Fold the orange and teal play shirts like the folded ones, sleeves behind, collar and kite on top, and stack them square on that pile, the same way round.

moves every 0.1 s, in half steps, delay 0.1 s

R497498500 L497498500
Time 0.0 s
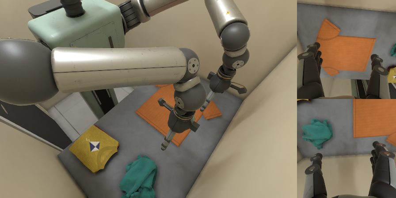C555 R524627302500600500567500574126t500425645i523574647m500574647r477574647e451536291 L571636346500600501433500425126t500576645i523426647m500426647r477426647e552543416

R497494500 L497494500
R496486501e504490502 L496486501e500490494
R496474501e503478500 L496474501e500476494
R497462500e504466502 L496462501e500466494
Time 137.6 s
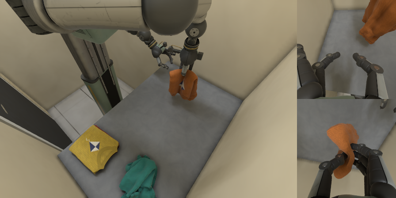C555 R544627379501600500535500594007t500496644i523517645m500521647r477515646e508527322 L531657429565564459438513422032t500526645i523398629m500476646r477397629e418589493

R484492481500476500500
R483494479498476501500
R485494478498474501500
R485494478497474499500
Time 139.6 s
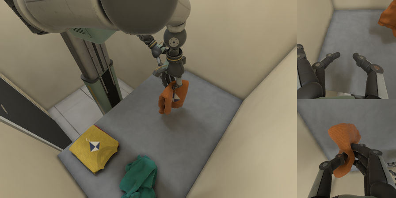C555 R527624355510599490444514581007t500497644i523517645m500521647r477514646e496517304 L531657429565564459438513422032t500526645i523398629m500476646r477397629e418589493

R481498480494478496500
R480498481494480496500r500494498
R481498480494480496500
R484498481495480498500
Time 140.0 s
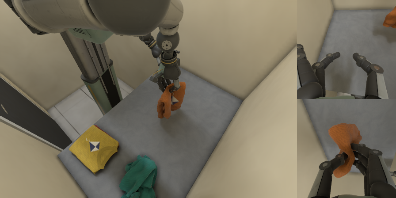C555 R523624351515598488432519570007t500497644i523517645m500521647r477514646e494515301 L531657429565564459438513422032t500526645i523398629m500476646r477397629e418589493

R483498484496482497500
R483498484496484497500
R484500485495484498500
R487500486496486497500
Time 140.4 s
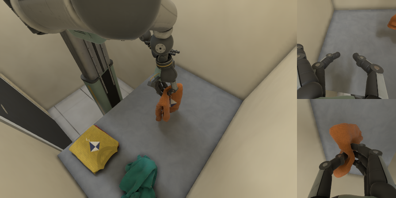C555 R520624347518597487423523560007t500497644i523517645m500521647r477514646e490514298 L530657429565564459438513422032t500526645i523398629m500476646r477397629e418589493

R492498493497492499500m500487497
hold
hold
Ri500497499m500487496r500494498
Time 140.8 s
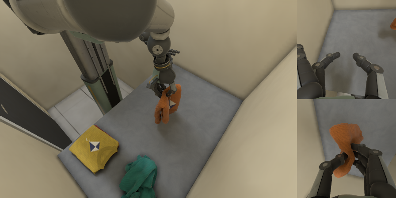C555 R519624345519597486420524556006t500497644i523517645m500521648r477514646e489514297 L530657429565564459438513422032t500526645i523398629m500476646r477397629e418589493

hold
hold
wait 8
R500498500 B499500499
R503498501500498500500 B498500498
